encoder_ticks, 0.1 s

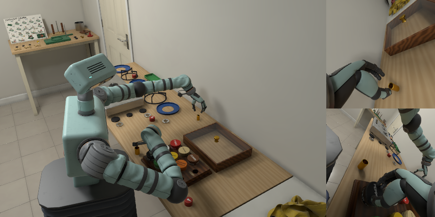R joints 60 27 -64 126 73 -87 52, 298 71 69, 0 1 -100, 26 97 0, 26, tips 13 20 104, 20 58 105, 5 58 105. L joints 65 50 -39 42 112 -74 -24, 658 372 72, 0 0 -100, -79 61 0, 32, tips 13 -17 105, 20 -62 105, 5 -62 105. Torso joints 254. Base. Camera 117 -1016 969, 19 84 -51, 97 -25 -4
2735,2357,1319,3486,2882,1056,2642,26,13,20,104,20,58,105,5,58,105,2784,2623,1609,2526,3320,1211,1771,32,13,-17,105,20,-62,105,5,-62,105,254,0,0,2048

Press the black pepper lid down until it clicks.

2752,2360,1324,3495,2899,1044,2659,14,14,31,102,19,53,104,5,53,103,2782,2627,1609,2537,3320,1211,1777,32,13,-17,105,20,-61,105,5,-61,105,254,0,0,2048
